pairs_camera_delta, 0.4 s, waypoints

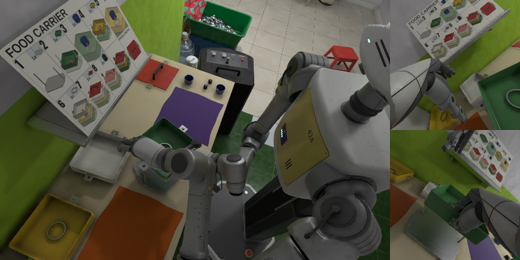R -49 132 908, -46 32 83, -75 -65 -16, 0, tips 17 42 133, 25 56 135, 9 54 134, -12 52 131. L -173 82 739, -39 36 84, 78 62 10, 104, tips 9 10 133, 25 -112 135, 6 -113 135, -11 -113 131. Base. Camera 1817, 14 -54 -83

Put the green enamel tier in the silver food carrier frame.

R: position x=-2 y=+5 z=+8 rotation rx=+0.5 ry=-0.1 rz=+0.2 thumb thumb_x=+4 thumb_y=+42 thumb_z=-25 index index_x=-6 index_y=-27 index_z=-15 middle middle_x=-4 middle_y=-13 middle_z=-8 ring ring_x=+1 ring_y=-8 ring_z=-5 | L: position x=+0 y=+0 z=+0 | base forward=+0 left=+0 turn_left=+0.0
